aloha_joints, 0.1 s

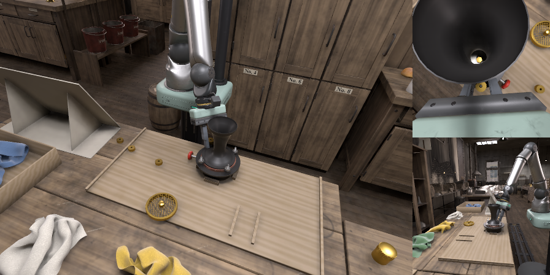R joints -31 19 5 132 52 4 118, 408 288 91, 31 33 -89, 72 -69 0, 30. Torso joints 538. Camera 1011 462 610, -74 -24 -62, -36 93 6
[-0.546, 0.327, 0.084, 2.305, 0.916, 0.076, 2.057, 0.27, 0.538]

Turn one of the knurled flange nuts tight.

[-0.539, 0.315, 0.109, 2.329, 0.930, 0.055, 2.056, 0.27, 0.538]
